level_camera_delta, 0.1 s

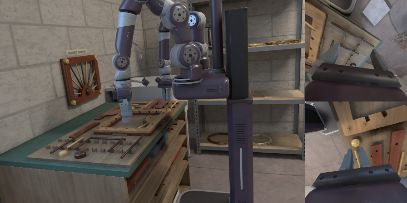R 58 339 1511, 0 100 -2, -92 1 39, 21. L -130 275 968, 0 100 0, 0 0 -100, 94. Base. Camera 435, -2 22 97, 99 10 0

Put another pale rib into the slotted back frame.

R528503555501496499500 L500500500500500500500 B500500500
